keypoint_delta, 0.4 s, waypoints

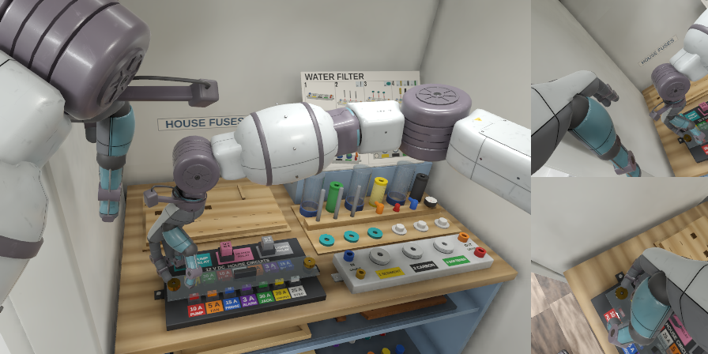R -137 564 509, 27 86 -44, -67 49 55, 41, tips 22 17 145, 22 102 146, 9 54 93. L -189 240 401, -19 96 18, 34 24 -91, 119, tips 22 14 152, 30 -130 154, 6 -130 154. Base. Camera 650, 4 52 85, 100 -7 0

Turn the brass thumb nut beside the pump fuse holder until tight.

R529501500497502503503497498t500500500i500496500m500500500 L499500499
